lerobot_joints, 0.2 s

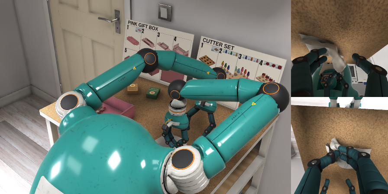R joints 140 55 -85 133 111 -77 11, 322 -45 97, 0 0 -100, -6 100 0, 0, tips 0 -6 143, 12 6 145, -12 7 145. L joints 145 19 -127 55 -14 93 -48, 467 -51 76, -55 1 -83, 0 -100 -1, 64, tips 0 41 145, 12 -40 147, -12 -40 147. Torso joints 346. Base. Camera -496 -550 897, 67 53 -53, 62 -78 0
{"right_j1.pos": 140.4, "right_j2.pos": 54.7, "right_j3.pos": -85.2, "right_j4.pos": 132.6, "right_j5.pos": 111.0, "right_j6.pos": -76.9, "right_j7.pos": 11.4, "right_grip.pos": 0, "right_thumb_x.pos": 0.0, "right_thumb_y.pos": -6.1, "right_thumb_z.pos": 143.1, "right_index_x.pos": 11.5, "right_index_y.pos": 5.7, "right_index_z.pos": 145.0, "right_middle_x.pos": -11.5, "right_middle_y.pos": 6.7, "right_middle_z.pos": 145.3, "left_j1.pos": 144.6, "left_j2.pos": 18.5, "left_j3.pos": -126.7, "left_j4.pos": 55.1, "left_j5.pos": -14.0, "left_j6.pos": 92.7, "left_j7.pos": -47.6, "left_grip.pos": 51, "left_thumb_x.pos": 0.0, "left_thumb_y.pos": 41.1, "left_thumb_z.pos": 145.4, "left_index_x.pos": 11.5, "left_index_y.pos": -40.1, "left_index_z.pos": 146.8, "left_middle_x.pos": -11.5, "left_middle_y.pos": -39.9, "left_middle_z.pos": 146.6, "t1.pos": 345.6, "forward.pos": 0.0, "left.pos": 0.0, "turn_left.pos": 0.0}

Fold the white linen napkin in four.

{"right_j1.pos": 140.1, "right_j2.pos": 54.7, "right_j3.pos": -85.4, "right_j4.pos": 134.1, "right_j5.pos": 110.3, "right_j6.pos": -76.3, "right_j7.pos": 12.8, "right_grip.pos": 0, "right_thumb_x.pos": 0.0, "right_thumb_y.pos": 4.2, "right_thumb_z.pos": 138.0, "right_index_x.pos": 11.5, "right_index_y.pos": -3.9, "right_index_z.pos": 140.7, "right_middle_x.pos": -11.5, "right_middle_y.pos": -2.8, "right_middle_z.pos": 141.1, "left_j1.pos": 145.5, "left_j2.pos": 19.0, "left_j3.pos": -126.7, "left_j4.pos": 57.8, "left_j5.pos": -14.3, "left_j6.pos": 90.2, "left_j7.pos": -46.9, "left_grip.pos": 49, "left_thumb_x.pos": 0.0, "left_thumb_y.pos": 39.4, "left_thumb_z.pos": 145.4, "left_index_x.pos": 11.5, "left_index_y.pos": -39.4, "left_index_z.pos": 147.0, "left_middle_x.pos": -11.5, "left_middle_y.pos": -39.3, "left_middle_z.pos": 146.8, "t1.pos": 345.6, "forward.pos": 0.0, "left.pos": -0.1, "turn_left.pos": 0.0}
